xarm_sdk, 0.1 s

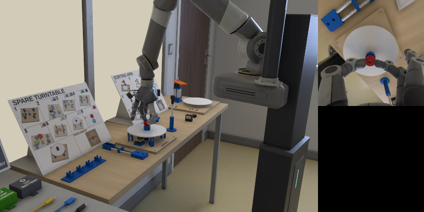R 482 165 899, -1 0 -100, 93 -37 -1, 21, tips 0 -25 158, 30 99 175, 0 19 161, -30 95 176. Base. Camera -429 1189 1356, 61 -75 -27, -77 -64 3
arm.set_servo_cartesian([482.0, 165.0, 898.9, -179.4, 0.4, 68.2])
arm.set_gripper_position(115)
arm.move_thumb(0.0, -24.7, 158.2)
arm.move_index(30.3, 98.8, 174.8)
arm.move_middle(0.0, 19.1, 160.7)
arm.move_ring(-30.3, 95.3, 175.5)
base.move(0.0, 0.0, 0.0)

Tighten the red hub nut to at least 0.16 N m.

arm.set_servo_cartesian([481.4, 163.1, 897.7, -179.4, 0.4, 41.7])
arm.set_gripper_position(32)
arm.move_thumb(0.0, -9.7, 150.2)
arm.move_index(30.3, 96.0, 176.1)
arm.move_middle(0.0, -4.8, 146.5)
arm.move_ring(-30.3, 95.0, 175.4)
